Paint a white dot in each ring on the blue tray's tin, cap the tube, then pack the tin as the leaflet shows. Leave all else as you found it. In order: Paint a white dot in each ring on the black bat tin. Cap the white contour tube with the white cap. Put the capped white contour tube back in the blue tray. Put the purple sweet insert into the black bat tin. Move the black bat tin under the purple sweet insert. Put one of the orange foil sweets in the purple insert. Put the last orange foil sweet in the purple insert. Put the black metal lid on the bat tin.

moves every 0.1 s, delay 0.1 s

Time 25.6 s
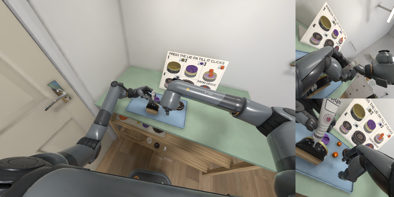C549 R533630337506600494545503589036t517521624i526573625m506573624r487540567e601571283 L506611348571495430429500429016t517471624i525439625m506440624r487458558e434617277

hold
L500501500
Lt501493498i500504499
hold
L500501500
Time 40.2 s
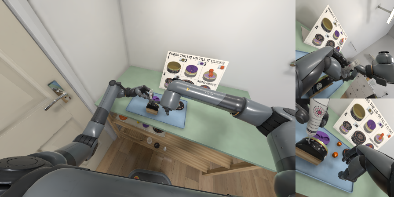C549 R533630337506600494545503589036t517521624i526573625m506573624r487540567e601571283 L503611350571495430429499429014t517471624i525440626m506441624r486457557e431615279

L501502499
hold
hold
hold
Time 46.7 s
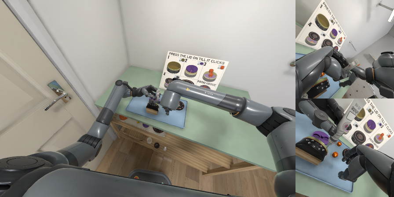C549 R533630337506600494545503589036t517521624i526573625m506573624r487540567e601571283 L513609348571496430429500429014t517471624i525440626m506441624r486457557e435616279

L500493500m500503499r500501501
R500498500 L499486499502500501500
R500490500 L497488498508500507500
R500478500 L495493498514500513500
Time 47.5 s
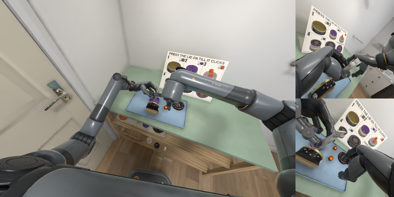C549 R533614337506600494545503589036t517521624i526573625m506573624r487540567e602563284 L510606347567531433429501430014t517471624i525439625m506441624r487458558e427612281

R484467526500496501500e484479516 L493503496521501519500
R474486540501494501500e475485521 L494504496521501519500
R469495549502493501500e469495522 L494504496520501520500
R467499553502493502500 L494504496520501520500
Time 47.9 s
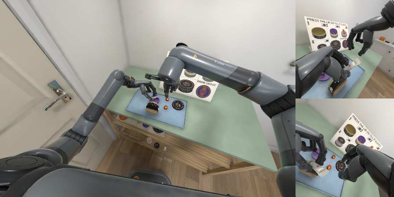C549 R526599348505600495540503592034t517522624i526572625m506572624r487540567e596554291 L506609346551569449427503431014t517471624i525439625m506440624r487458558e419609283

R467501553502493503500 L494504495521501519500
R467501552503493502500 L494504494521501519500
R466500553503492502500 L494505494520501519500
R467501552503492502500 L494506494520501519500
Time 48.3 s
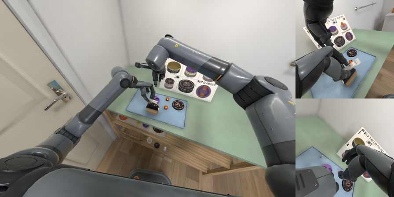C549 R511598371503600497530502595034t517522624i526572625m506572624r487540567e578554300 L503611345526593475426503433015t517471624i525439625m506440624r487458558e413605284

R472508545503494502500 L495506494521501519500
R478516536503495502500 L495506494521501519500
R487528521 L495507494521500520500
R496540507 L495508495521500520500
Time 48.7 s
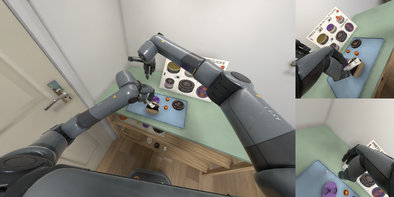C549 R498602392501600499520501598034t517522624i526572625m506572624r487540567e556555304 L499615343494599510424502435015t517471624i525439625m506440624r487458558e409601285

R501546501 L495508495521501519500
R501546500e497524496 L495508495520501520500
R500541500 L494509495520501520500
R499534500 L493509495521501519500
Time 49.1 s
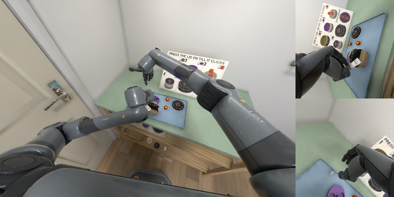C549 R498622393500600500520500598034t517522624i526572625m506572624r487540567e553564303 L495618342466585540424500436014t517471624i525439625m506440624r487458558e409599287

R500520500 L493509495521501519500
R500509499 L494510496521501520500
L494510496521500520500
L493510496521500520500
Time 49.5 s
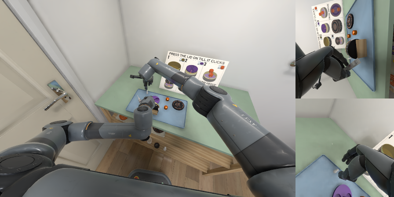C549 R498629393500600500520500598034t517522624i526572625m506572624r487540567e552566302 L492621341448560561423498436014t517471624i525439625m506441624r487458558e410599288

R500500500 L492510497520501519500
L492510497519501518500
L494508497516501515500
L496506498511500511500e505499504
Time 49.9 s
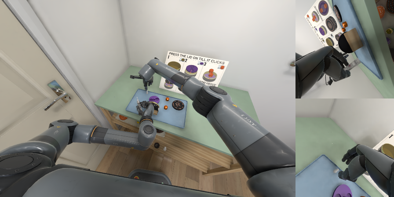C549 R498630393500600500520500598034t517522624i526572625m506572624r487540567e552566302 L488624340437521575423496436014t517471624i525439625m506441624r487458558e413600289

L498503500505500506500
hold
L500500500
hold
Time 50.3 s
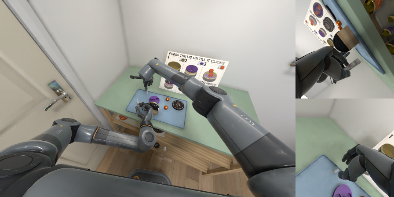C549 R498630393500600500520500598034t517522624i526572625m506572624r487540567e552566302 L487625339436506576423495436014t517471624i525439625m506441624r487458558e414600290

R500500500t500503500i500496500m500498500
R500503500500501500500t500505500i499494500m500495500
R500507500500503500500t500505500i499494500
R499513500500505500500t500505500i499494500m500495500
R499517500500506500500t500504500m500495500
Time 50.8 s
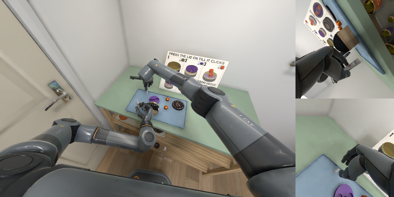C549 R498633393500600500524500597023t517527624i525566625m506567624r487540567e549567302 L487625339436506576423495436014t517471624i525439625m506441624r487458558e414600290

R499516499500505500500t500502499i500497499m500499499
R500513499t501510497i500494498m500495498r500500498
R500511499t500501500i500499500m500499500r500500501
R500509499t500507498i500497499m500496499r500500499
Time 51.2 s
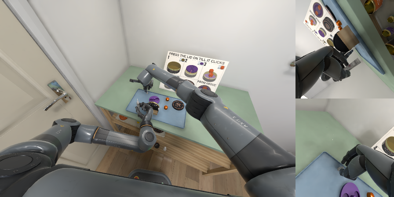C549 R498639393500600500529500596013t518533622i525561624m506564623r487540566e546569301 L487625339436506576423495436014t517471624i525439625m506441624r487458558e414600290

R500505500t501511497i500495499m500495499r500500497
Rt499498501i500502500m500500501r500500501
Rt500498501i500501501m500501501r500500501
Rt499491503i500505502m500503502
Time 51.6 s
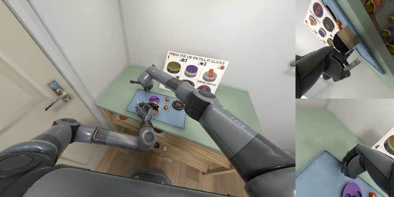C549 R498641392500600500528500596007t517537622i525559624m506561624r487540565e545569301 L487625339436506576423495436014t517471624i525439625m506441624r487458558e414600290

R500500499t500493501i500505501m500504501r500500501
R499502499
R499503499m500502500
R499505500
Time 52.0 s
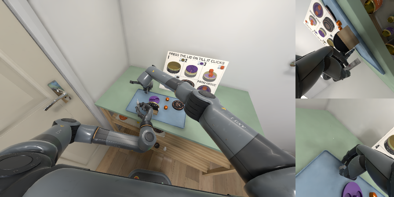C549 R497641392500600500528500596020t517529623i525565625m506565625r487540567e545570301 L487625339436506576423495436014t517471624i525439625m506441624r487458558e414600290

R500506500
R501506500
R501505500
R500504500
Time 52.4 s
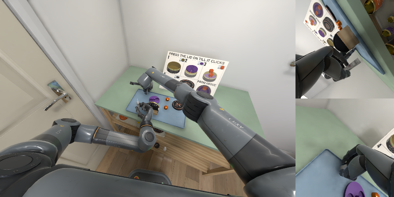C549 R497644392500600500528500596020t517528623i525565625m506565625r487540567e543570300 L487625339436506576423495436014t517471624i525439625m506441624r487458558e414600290

R500503500
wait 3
R500501500
Rm500501500
hold
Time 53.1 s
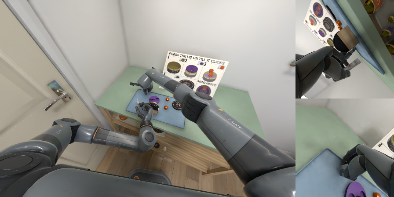C549 R497645392500600500528500596020t517528623i525565625m506564624r487540567e542571300 L487625339436506576423495436014t517471624i525439625m506441624r487458558e414600290

Rt500503500i500496499m500498500
Rt500504500i499494499m500496500
Rt500504500i499494500
Rt500504500m500496500
Rt500504500i500496500m500496500
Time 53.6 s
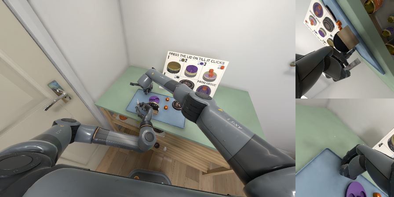C549 R497645392500600500528500596013t517532623i525560624m506561624r487540567e542571300 L487625339436506576423495436014t517471624i525439625m506441624r487458558e414600290

Ri499495500m500496500
Rt500504500i499495500m500496500
R500500500t500499500i499495500m500501500
R500501500t500503499i500498499m500499499r500500499
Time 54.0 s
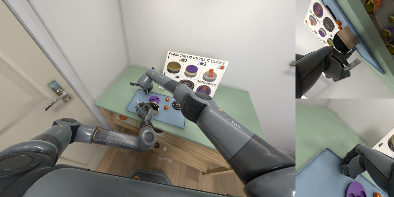C549 R497645392500600500528500596007t517534624i524556625m506558625r487540567e542571300 L487625339436506576423495436014t517471624i525439625m506441624r487458558e414600290

Rt500508497i500497498m500497498r500500498
Ri500498498r500500497
Rr500500497
Rm500496499r500500497
